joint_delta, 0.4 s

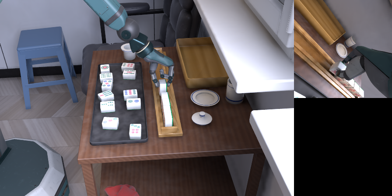R joints -4 78 63 2 -14, 766 53 86, 3 -15 -99, 97 26 -1, 11, tips 15 29 124, 15 66 125, 7 44 66. Torso joints 734. Camera 930 -972 779, -17 79 -59, 98 19 -3

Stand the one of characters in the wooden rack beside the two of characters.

R498505488502501489t500505499i501496499m500500500
